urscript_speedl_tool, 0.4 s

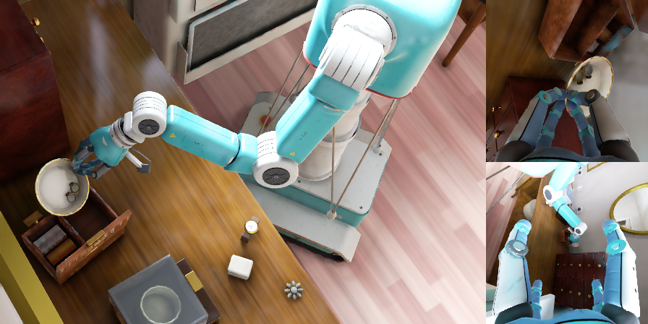R 129 1249 1125, -11 41 -91, -92 -38 -6, 126, tips 0 -73 123, 72 0 123, 0 72 123, -72 0 123. L -169 1528 640, -66 71 -25, 39 4 -92, 4, tips 0 8 122, 8 0 123, 0 -9 123, -6 0 122. Camera 2430, 10 91 40, 99 -11 0

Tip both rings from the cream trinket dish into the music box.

speedl(in_tool([0.000, 0.000, 0.000, 0.00, 0.00, 0.00]), a=5) # right
rq_move(0) # right
set_thumb([0.000, 0.000, 0.000]) # right
set_index([0.000, 0.000, 0.000]) # right
set_middle([0.000, 0.000, 0.000]) # right
set_ring([0.000, 0.000, 0.000]) # right
speedl(in_tool([-0.002, 0.023, 0.004, 0.24, -0.25, -0.26]), a=5) # left
rq_move(255) # left
set_thumb([0.000, 0.003, 0.004]) # left
set_index([-0.003, -0.003, 0.000]) # left
set_middle([0.000, 0.000, 0.000]) # left
set_ring([-0.003, 0.000, 0.003]) # left
